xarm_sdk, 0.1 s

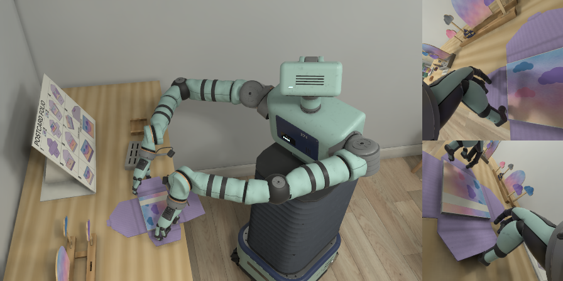R 619 -304 809, 13 5 -99, 93 35 14, 38, tips 13 5 96, 13 75 97, 5 37 62. L 663 -93 812, -14 -3 -99, -96 -23 14, 39, tips 12 -4 96, 13 -74 98, 5 -36 63. Base. Camera 1108 555 1911, -52 -54 -67, -73 68 3
right.set_servo_cartesian([619.0, -304.3, 808.7, 172.2, 0.0, 110.9])
right.set_gripper_position(399)
right.move_thumb(13.4, 5.4, 96.2)
right.move_index(12.7, 74.8, 97.1)
right.move_middle(5.1, 37.0, 62.2)
left.set_servo_cartesian([663.1, -92.8, 812.5, 172.0, 0.2, -76.5])
left.set_gripper_position(406)
left.move_thumb(12.5, -4.3, 96.3)
left.move_index(12.8, -74.2, 97.6)
left.move_middle(5.1, -36.5, 62.8)
base.move(0.0, 0.0, 0.0)

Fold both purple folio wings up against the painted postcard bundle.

right.set_servo_cartesian([618.1, -301.8, 807.7, 172.0, -0.1, 115.6])
right.set_gripper_position(440)
right.move_thumb(14.6, 1.9, 97.1)
right.move_index(12.7, 74.9, 96.8)
right.move_middle(5.1, 37.0, 62.1)
left.set_servo_cartesian([663.7, -93.3, 809.9, 171.9, 0.2, -76.5])
left.set_gripper_position(408)
left.move_thumb(12.6, -3.7, 96.3)
left.move_index(12.8, -74.4, 97.8)
left.move_middle(5.1, -36.7, 63.2)
